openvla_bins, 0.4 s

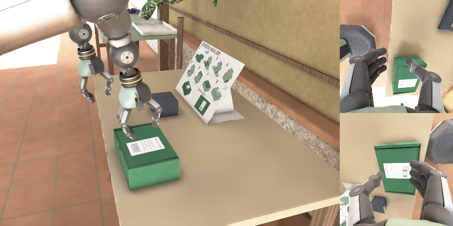R -82 42 861, 16 85 51, -92 31 -22, 60, tips 0 -39 145, 23 38 147, 0 38 147, -23 38 146. L -266 -72 1070, 14 85 51, 92 -30 24, 45, tips 0 32 145, 23 -30 146, 0 -30 146, -23 -30 146. Base. Camera 631, 1 -88 -47

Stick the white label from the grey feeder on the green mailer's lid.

done
